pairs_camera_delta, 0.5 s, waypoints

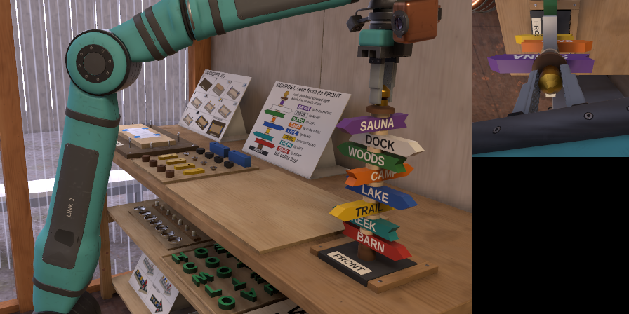R 272 -114 919, -1 97 26, 73 -17 67, 29. Camera 1288, 1 -97 -26

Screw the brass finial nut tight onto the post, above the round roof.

position x=+0 y=+0 z=-2 rotation rx=-0.8 ry=+65.2 rz=+17.6 grip=-9
